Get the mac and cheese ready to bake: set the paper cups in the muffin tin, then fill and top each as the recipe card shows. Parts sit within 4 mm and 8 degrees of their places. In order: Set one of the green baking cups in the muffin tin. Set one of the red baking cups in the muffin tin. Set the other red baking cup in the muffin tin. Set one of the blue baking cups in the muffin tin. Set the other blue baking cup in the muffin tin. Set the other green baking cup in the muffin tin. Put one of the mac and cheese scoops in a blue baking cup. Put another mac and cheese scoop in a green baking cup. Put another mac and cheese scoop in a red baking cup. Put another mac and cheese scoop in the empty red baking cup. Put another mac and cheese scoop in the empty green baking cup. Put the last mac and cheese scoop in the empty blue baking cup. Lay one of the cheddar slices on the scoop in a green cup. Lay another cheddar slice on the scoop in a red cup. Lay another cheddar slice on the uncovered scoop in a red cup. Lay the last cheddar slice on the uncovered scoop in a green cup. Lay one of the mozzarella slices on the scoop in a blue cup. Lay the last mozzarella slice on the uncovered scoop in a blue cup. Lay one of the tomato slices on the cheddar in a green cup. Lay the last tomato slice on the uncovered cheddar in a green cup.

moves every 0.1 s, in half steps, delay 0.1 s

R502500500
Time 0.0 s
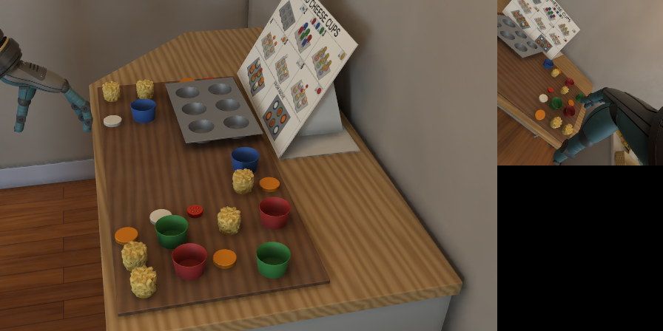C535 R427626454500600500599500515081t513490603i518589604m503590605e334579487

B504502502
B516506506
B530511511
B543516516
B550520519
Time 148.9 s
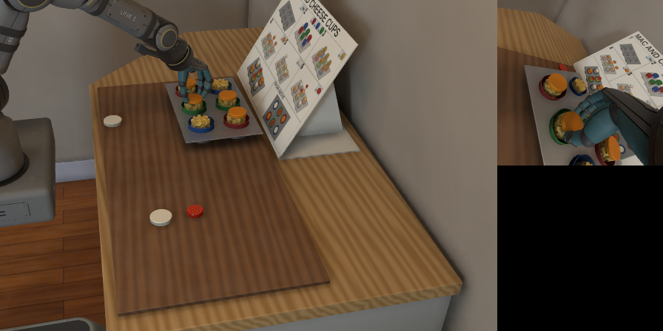C535 R471677574500600500568500573033t512515604i518561606m503560605e408588508

Rt500497500i500503500m500503500
Rt500494500i500507500m500507500
Rt500494500i500508500m500507500
Rt501497500
hold
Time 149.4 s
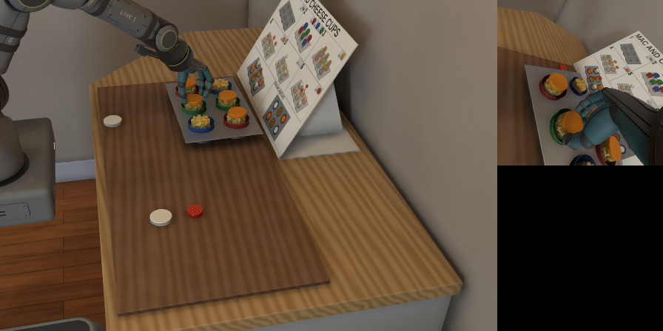C535 R471677574500600500568500573046t512509605i518568606m503568605e408588508

Ri500500499
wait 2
R501484490
R498468475
R494464438
R489474400500498500500t500498500i500503500m500503500e462486426
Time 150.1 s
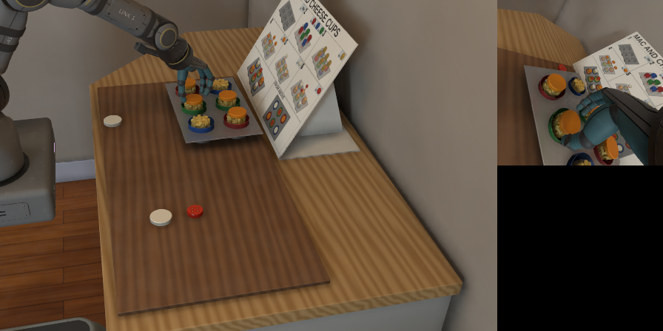C535 R471675573500600500568500573049t513508604i518570605m503570605e406587506

R488486375t500497500e458492408
R488492364500496500500e455500403
R486496364
R486498364500494500500
R486500364
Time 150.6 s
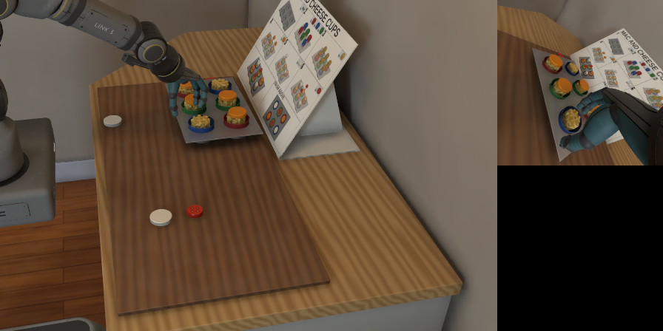C535 R469671550500600500567500574054t513506605i518573605m503572605e397585488

R487500362499494502500
R487500362
R487500362499496502500
R487500362500496500500
R486500364500496500500
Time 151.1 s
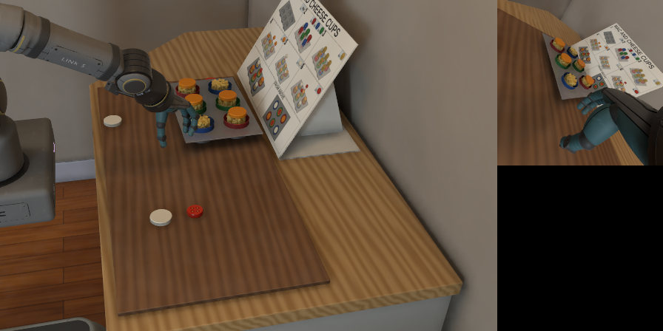C535 R466671520500600500565500576054t513506604i518573605m503573605e385591469

R487504368499496502500
R490510375499496502500
R491522392
R491532411
R494540436
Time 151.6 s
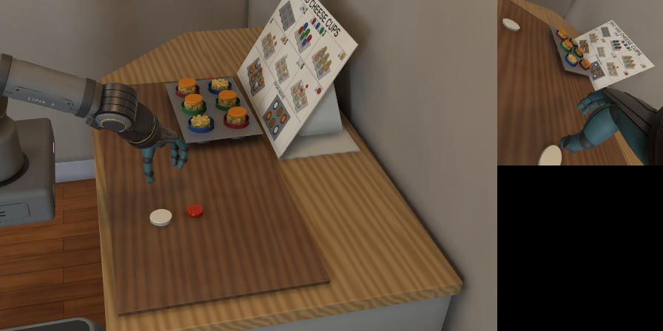C535 R463673489500600501562499578054t513506605i518573605m503573605e375600458

R497544458
R499538479
R501528490
R501516498
hold
